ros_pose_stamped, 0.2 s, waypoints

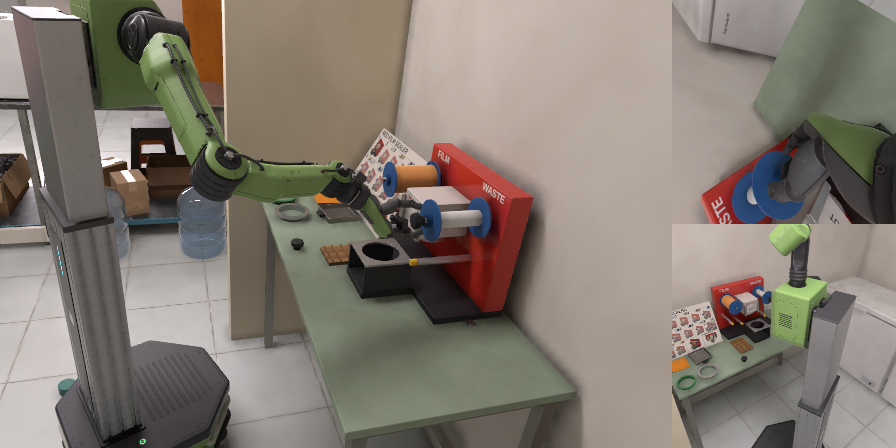R 498 -593 279, 92 -39 2, -16 -41 -90, 28, tips 17 18 125, 15 78 125, 6 43 74, -10 40 66. Base. Camera -342 -1272 775, 59 68 -44, 78 -62 8
pose: {position: {x: 0.4979, y: -0.5935, z: 0.2788}, orientation: {x: -0.509, y: 0.482, z: -0.668, w: 0.248}}
gripper: {position: 0.0280}
thumb: {thumb_x: 0.0166, thumb_y: 0.0176, thumb_z: 0.1246}
index: {index_x: 0.0147, index_y: 0.0777, index_z: 0.1254}
middle: {middle_x: 0.0064, middle_y: 0.0434, middle_z: 0.0743}
ring: {ring_x: -0.0100, ring_y: 0.0403, ring_z: 0.0664}
base: {forward: 0.0000, left: 0.0000, turn_left: 0.000}

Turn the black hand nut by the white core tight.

pose: {position: {x: 0.5090, y: -0.5693, z: 0.2832}, orientation: {x: -0.511, y: 0.490, z: -0.661, w: 0.251}}
gripper: {position: 0.0293}
thumb: {thumb_x: 0.0156, thumb_y: 0.0160, thumb_z: 0.1247}
index: {index_x: 0.0147, index_y: 0.0771, index_z: 0.1255}
middle: {middle_x: 0.0057, middle_y: 0.0432, middle_z: 0.0738}
ring: {ring_x: -0.0100, ring_y: 0.0399, ring_z: 0.0661}
base: {forward: 0.0000, left: 0.0000, turn_left: -0.001}
